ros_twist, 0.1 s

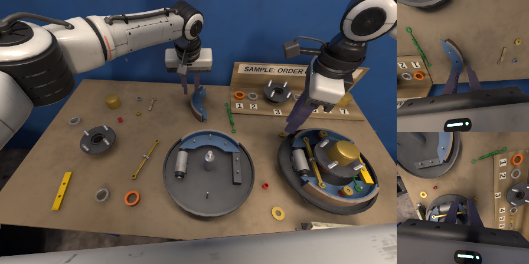R 411 -276 145, 0 0 -100, 89 -45 0, 25. L 632 -15 89, 24 -2 -97, 6 100 0, 26. Base. Head -4 54. Camera 143 -5 506, 58 -4 -81, -7 -100 0

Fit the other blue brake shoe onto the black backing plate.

right_twist: {linear: {x: 0.000, y: 0.000, z: 0.000}, angular: {x: 0.00, y: 0.00, z: 0.00}}
right_gripper: {position: 0.025}
left_twist: {linear: {x: 0.002, y: 0.003, z: -0.005}, angular: {x: 0.00, y: 0.00, z: 0.00}}
left_gripper: {position: 0.026}
cmd_vel: {linear: {x: 0.000, y: 0.000}, angular: {z: 0.00}}
head: {pan: 0.00, tilt: 0.00}
